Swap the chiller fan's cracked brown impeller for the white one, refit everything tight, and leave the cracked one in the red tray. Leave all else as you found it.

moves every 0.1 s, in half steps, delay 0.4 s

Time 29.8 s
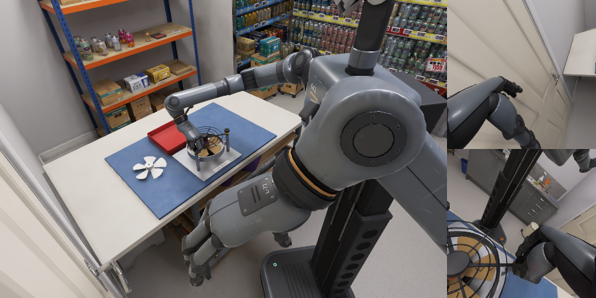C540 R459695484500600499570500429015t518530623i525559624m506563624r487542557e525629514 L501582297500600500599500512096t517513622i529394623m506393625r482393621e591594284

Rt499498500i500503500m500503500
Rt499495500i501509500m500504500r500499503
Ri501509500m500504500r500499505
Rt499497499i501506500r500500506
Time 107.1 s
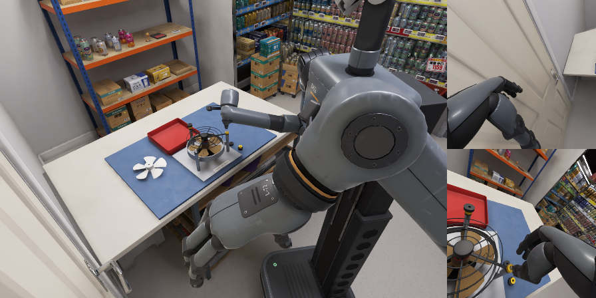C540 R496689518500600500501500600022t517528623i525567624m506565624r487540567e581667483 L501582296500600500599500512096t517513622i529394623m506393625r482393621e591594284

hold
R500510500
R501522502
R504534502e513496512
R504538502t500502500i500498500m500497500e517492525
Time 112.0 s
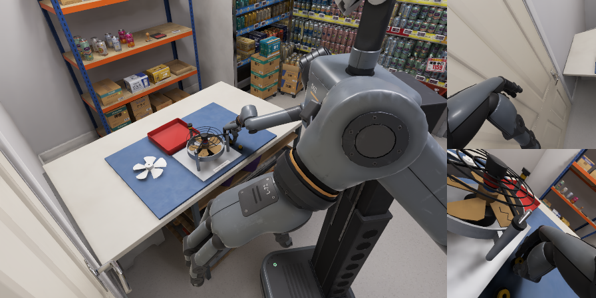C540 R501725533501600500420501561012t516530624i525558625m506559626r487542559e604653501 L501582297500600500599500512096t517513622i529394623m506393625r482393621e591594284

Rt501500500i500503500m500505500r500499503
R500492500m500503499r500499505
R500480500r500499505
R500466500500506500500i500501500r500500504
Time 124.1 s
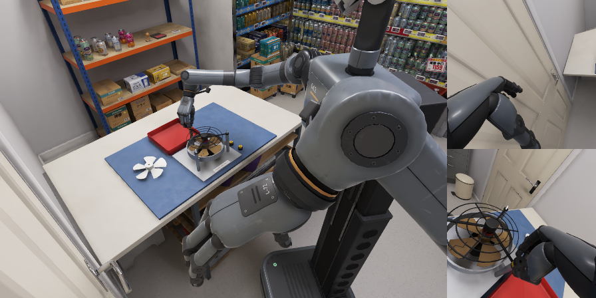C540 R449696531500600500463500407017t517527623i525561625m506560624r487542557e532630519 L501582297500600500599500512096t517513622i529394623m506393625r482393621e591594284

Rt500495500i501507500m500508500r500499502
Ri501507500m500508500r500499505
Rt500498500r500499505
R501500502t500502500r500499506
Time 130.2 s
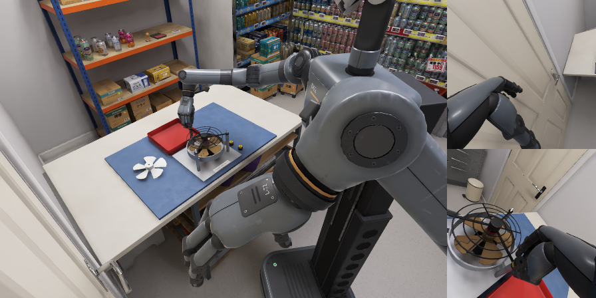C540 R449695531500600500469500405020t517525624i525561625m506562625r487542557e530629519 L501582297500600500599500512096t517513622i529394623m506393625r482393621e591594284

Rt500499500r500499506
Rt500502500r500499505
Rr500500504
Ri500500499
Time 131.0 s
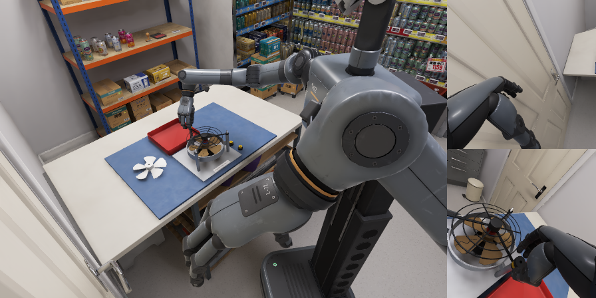C540 R449695531500600500469500405032t517522624i526571625m506570625r487540565e530629519 L501582297500600500599500512096t517513622i529394623m506393625r482393621e591594284

R498500501500538500500
R501502502499562498500
R501500502499586498500
R500500500500598500500
R499500498500598500500
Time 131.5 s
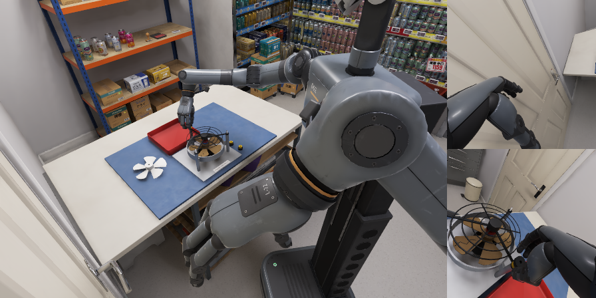C540 R449696531500600500464500407031t517523624i526571624m506570625r487540567e532629519 L501582297500600500599500512096t517513622i529394623m506393625r482393621e591594284

R497500497500598500500e566528503
R496500498501596502500
R496500498501598502500
R496500501501600502500e508562448
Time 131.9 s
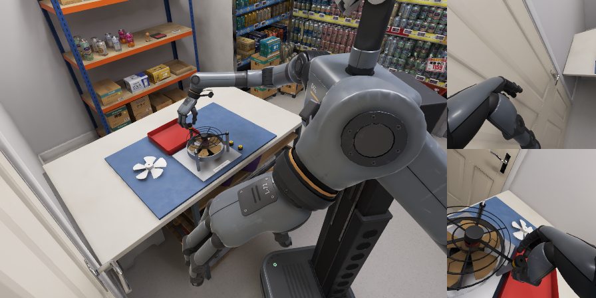C540 R449696532501600500424501435031t517523624i526571624m506570625r487540567e550634526 L501582297500600500599500512096t517513622i529394623m506393625r482393621e591594284

R497500503501602502500
R498500501503604500500
R498500501503604500500
R498500501502602499500
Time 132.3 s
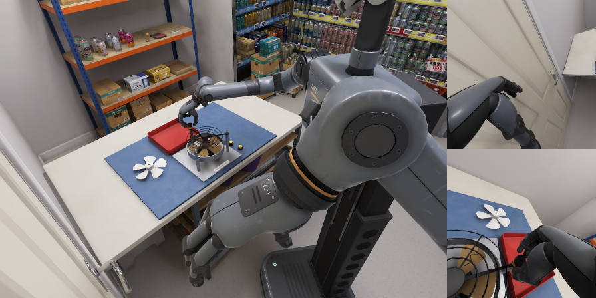C540 R448695532501600499401501511031t517523624i526571624m506570625r487540567e561642523 L501582297500600500599500512096t517513622i529394623m506393625r482393621e591594284

R500502500502604499500
R501502502503604497500e412498439
R501500502502604496500
R500498500500602497500
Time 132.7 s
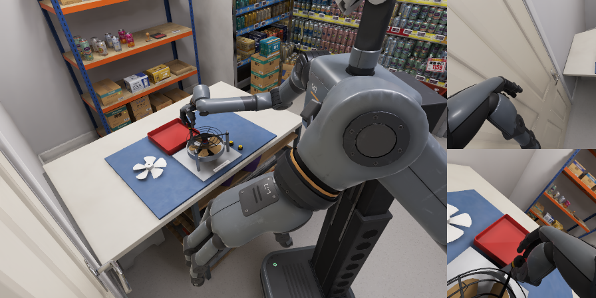C540 R448695533500600499436500577031t517523624i526571624m506570625r487540567e554653510 L501581297500600500599500512096t517513622i529394623m506393625r482393621e591594284

R500498497502594499500t500501500i500496500m500495500
R503498497502576499500
R503498497500552497500m500495500
R502500499499524498500i500496500m500495500
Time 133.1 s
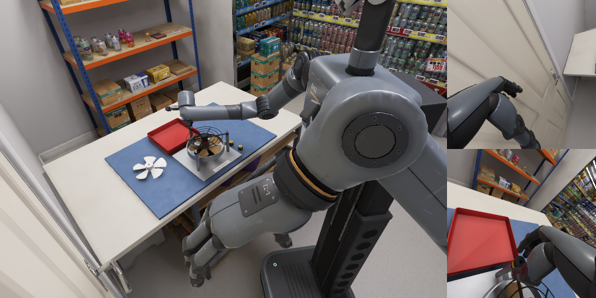C540 R449696533500600499508501600031t517523624i526571624m506570625r487540567e536654497 L501582297500600500599500512096t517513622i529394623m506393625r482393621e591594284

Rm500495500
Ri500496500m500495500
R500498500500488500500i500496501m500500499
R499500498500466500500m500501500
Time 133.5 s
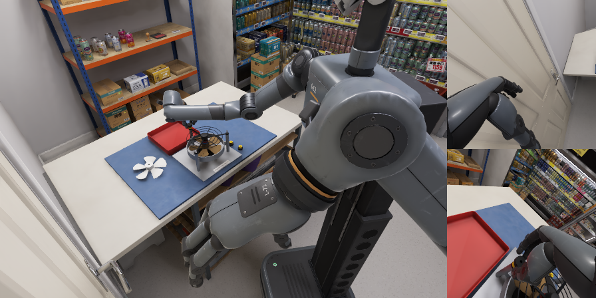C540 R449696532500600500560500580026t517524624i525567624m506565625r487540567e520646488 L501582296500600500599500512096t517513622i529394623m506393625r482393621e591594284

R497500500502442499500i500495500
R500500500502418499500i500495499e578540546
R500500500500402500500t500506499m500497499r500500499
R500502497498396501500t501512498i500494498m500494498r500500497
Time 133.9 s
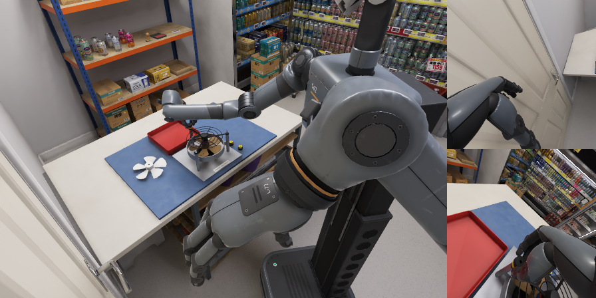C540 R449696532500600500560500580022t517524624i525563625m506562625r487540567e521646488 L501581297500600500599500512096t517513622i529394623m506393625r482393621e591594284

R500500497500396500500t501519495i499491496m500492496
R500500497500398500500t501519495i499490496r500500497e582494566
R500500497499398498500t501519495i499488496m500492497r500500497
R502500499497400500500r500500497
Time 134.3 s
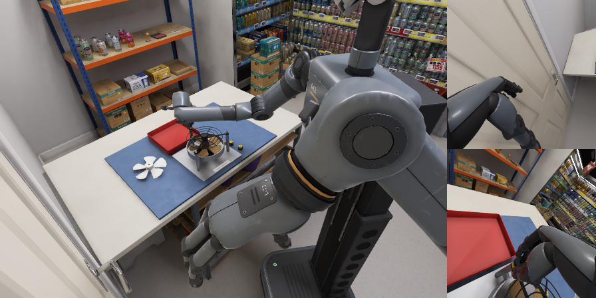C540 R449695533501600500508500600021t517524624i525560625m506562625r487540567e536654496 L501582297500600500599500512096t517513622i529394623m506393625r482393621e591594284

R502500499497400500500r500500497
R502500499498398501500t502518495m500491496r500500497e531444566
R502502499497398500500
R503502500497402500500t503518495r500501498
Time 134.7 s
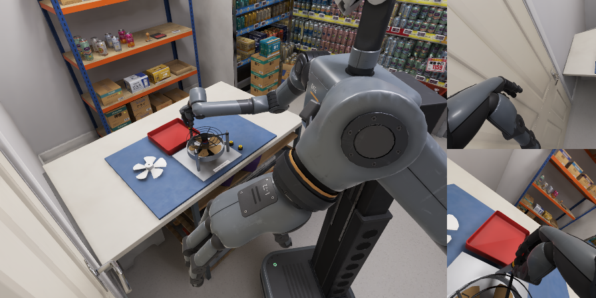C540 R448695532501600501436500576017t516527623i525560625m506561624r487541563e554653510 L501582297500600500599500512096t517513622i529394623m506393625r482393621e591594284

R503502500497404500500
R504500502497404500500
R503500503497404500500r500501498
R503500503497400500500
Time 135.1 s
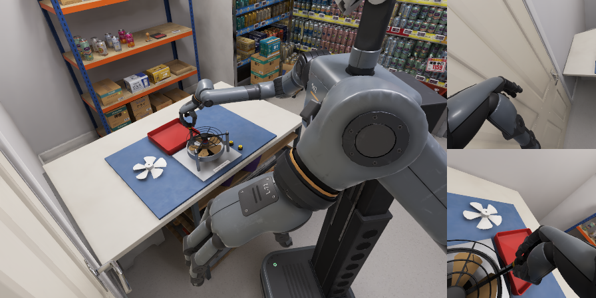C540 R448695532501600501401501510017t516527623i525560625m506561624r487541559e560642523 L501581297500600500599500512096t517513622i529394623m506393625r482393621e591594284

R501498502498404501500
R500498503500422500500
R500498503499442498500t501512497i499493498m500494498
R500498500499470498500t500503500i500498500m500499500
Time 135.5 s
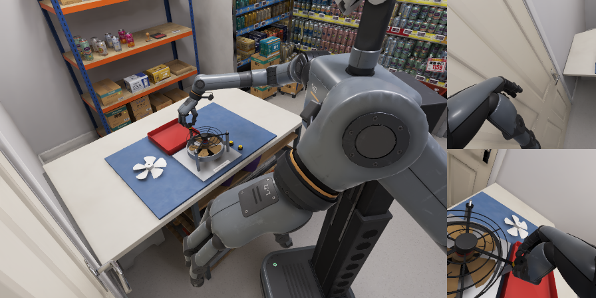C540 R448695532501600501418501442016t517527623i525559625m506561624r487542557e551633527 L501582297500600500599500512096t517513622i529394623m506393625r482393621e591594284

R500498500t500499500i500501500m500501500
Rt500499500m500502500
Rt500499499i500502499m500502499
Rt500498500i500502500m500503500
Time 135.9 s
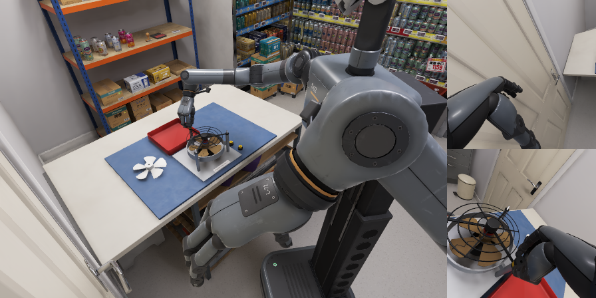C540 R449695531500600500465500406017t517527624i525560625m506561624r486542556e532628520 L501582297500600500599500512096t517513622i529394623m506393625r482393621e591594284

Rt500495500i501509500m500507500r500499503
Rt500497500r500499505
Rt500499500r500500506
Rt500502500r500499506
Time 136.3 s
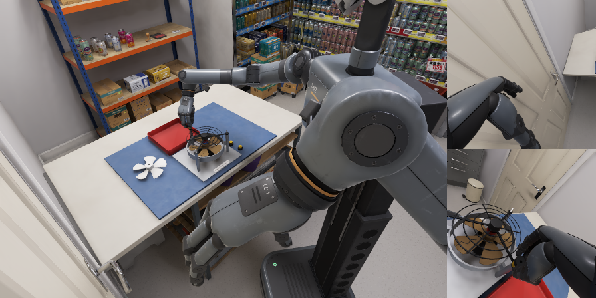C540 R449695531500600500469500405021t517524624i525562625m506563624r486542556e530628519 L501581297500600500599500512096t517513622i529394623m506393625r482393621e591594284

Rr500499505
Rr500499504
hold
hold
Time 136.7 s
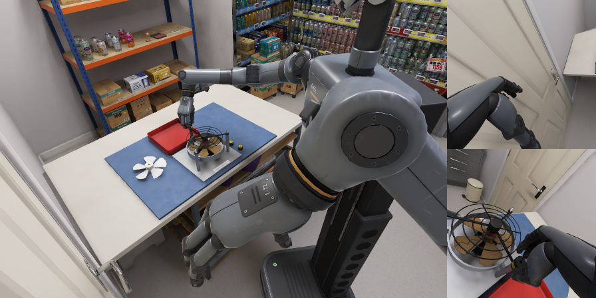C540 R449695531500600500468500405032t517521624i526570625m506569624r487541561e530628519 L501582297500600500599500512096t517513622i529394623m506393625r482393621e591594284

R498500501500522500500
R498502501500550500500
R501502502502576499500
R503502500500592500500
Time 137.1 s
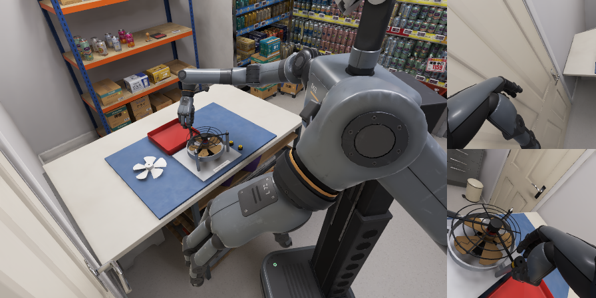C540 R449695531500600500468500405031t517523624i526571625m506570624r487540566e530628519 L501582297500600500599500512096t517513622i529394623m506393625r482393621e591594284

R502500499500598500500
R497500497498598501500e576534505
R495500497498596501500e559552483
R496500498501596502500
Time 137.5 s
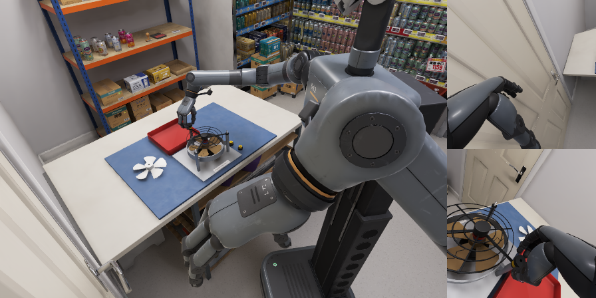C540 R448696532501600501432502427031t517523624i526571625m506570624r487540567e541631524 L501582297500600500599500512096t517513622i529394623m506393625r482393621e591594284

R494498500501600502500e520560456
R497500500501602502500
R498498501501604502500
R498500501503604500500
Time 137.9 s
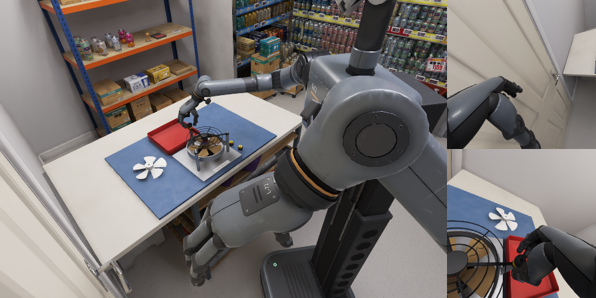C540 R448695533501600500400501491031t517523624i526571625m506570624r487540567e558638526 L501582297500600500599500512096t517513622i529394623m506393625r482393621e591594284

R498500501502604499500
R498500501502604499500
R500500500502602499500e419506438
R502500499502604499500
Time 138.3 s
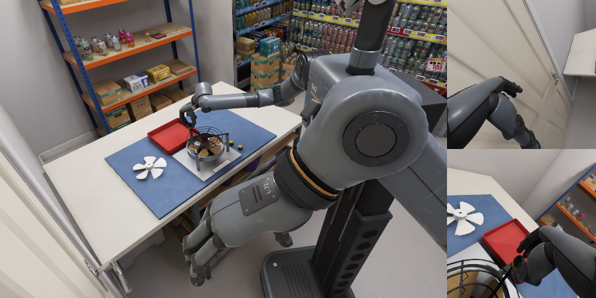C540 R448695533500600499421501562031t517523624i526571625m506570624r487540567e559650515 L502581297500600500599500512096t517513622i529394623m506393625r482393621e591594284

R503500500502604499500
R502500499502602499500t500502500i500497500m500499500
R500498497502588499500t500501500i499494500m500496500
R500498497500568497500i499494500
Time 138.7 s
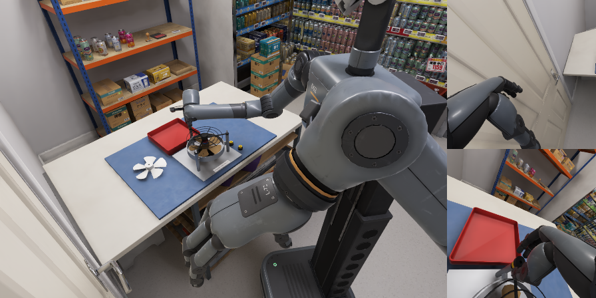C540 R448695533500600499486501599031t517523624i526571625m506570624r487540567e544655501 L501582297500600500599500512096t517513622i529394623m506393625r482393621e591594284

R502500499500540497500i499493500m500496501
Ri499493499m500495500
Ri499493500m500495500
R503498500500498500500i500498500m500494500
